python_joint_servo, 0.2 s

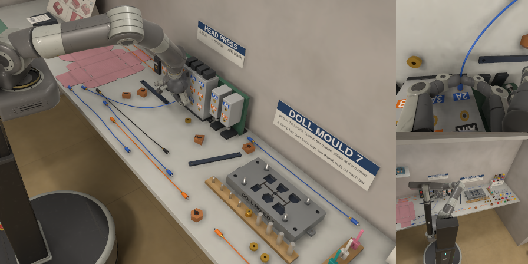R joints 39 68 47 97 -72 35 -69, 678 8 55, 21 20 -96, -15 97 17, 0, tips 0 -14 160, 30 126 155, 0 7 162, -30 126 156. Torso joints 867. Base. Camera -29 -1224 1107, 42 62 -66, 86 -51 6
arm.servo_j([0.682, 1.181, 0.812, 1.690, -1.263, 0.616, -1.207])
arm.gripper.move(0.000)
arm.move_thumb(0.000, -0.014, 0.160)
arm.move_index(0.030, 0.126, 0.155)
arm.move_middle(0.000, 0.007, 0.162)
arm.move_ring(-0.030, 0.126, 0.156)
torso.move(0.867)
base.move(0.000, 0.000, 0.000)

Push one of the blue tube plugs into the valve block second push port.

arm.servo_j([0.685, 1.177, 0.811, 1.697, -1.267, 0.608, -1.200])
arm.gripper.move(0.028)
arm.move_thumb(0.000, -0.028, 0.158)
arm.move_index(0.030, 0.124, 0.157)
arm.move_middle(0.000, 0.028, 0.158)
arm.move_ring(-0.030, 0.125, 0.157)
